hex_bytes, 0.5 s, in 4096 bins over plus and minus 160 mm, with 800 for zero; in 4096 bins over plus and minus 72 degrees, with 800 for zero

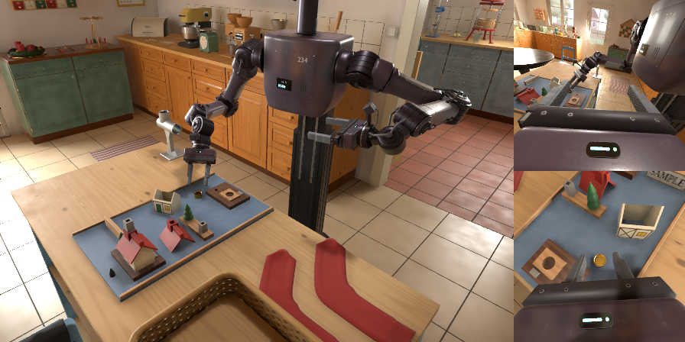R -209 643 1045, -6 76 -65, -100 0 9, 50. L 199 394 957, -81 7 58, 58 -6 81, 110. Base. Camera 712, 0 50 87, 100 -1 0

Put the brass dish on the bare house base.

74D7F697A7EE805801A82800800800800800800000800800800
